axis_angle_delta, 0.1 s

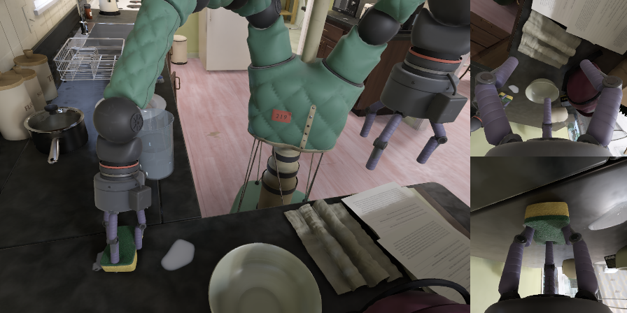R 775 -270 23, 36 9 -93, -66 72 -19, 47. L 596 154 235, 0 0 -100, 0 100 0, 102. Camera 1030 -11 493, -78 -17 -60, -27 96 8

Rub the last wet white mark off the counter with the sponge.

right position: 1.9 -3.8 -0.3; rotation: 0.66 0.74 0.16 0.2; gripper: 4.6
left position: 0.1 0.0 0.0
